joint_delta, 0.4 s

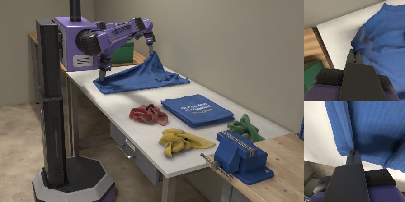R joints 106 -9 62 109 -65 -52 103, 237 134 840, -13 17 -98, 33 -92 -20, 4. L joints 77 39 111 61 -79 -100 27, 683 328 943, 25 1 -97, -37 -92 -10, 7. Torso joints 743. Base. Camera -389 -1926 1546, 41 84 -37, 91 -42 5

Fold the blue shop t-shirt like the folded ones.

R497535491540452561530501 L496492500567461540715501
